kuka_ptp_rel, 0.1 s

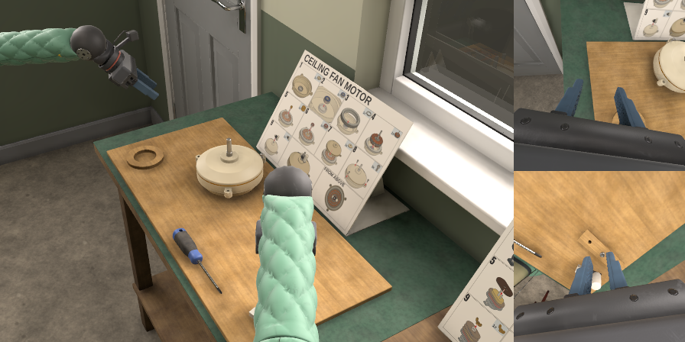R joints 103 56 -96 113 -82 91 0, 708 -266 86, 0 0 -100, 84 -54 0, 23. L joints 102 82 -90 122 -101 59 28, 720 436 158, 66 -21 -72, -30 -95 0, 50. Torso joints 456. Base. Camera 259 -941 936, 40 70 -60, 87 -50 0

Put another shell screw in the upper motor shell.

R: PTP_REL {A1 -0.54, A2 0.32, A3 -0.20, A4 0.25, A5 -0.67, A6 -0.28, A7 -0.46}
L: PTP_REL {A1 -0.03, A2 -0.01, A3 -0.02, A4 -0.05, A5 0.01, A6 -0.04, A7 -0.03}
SET_base({forward 0.0, left 0.0, turn_left 0.07})
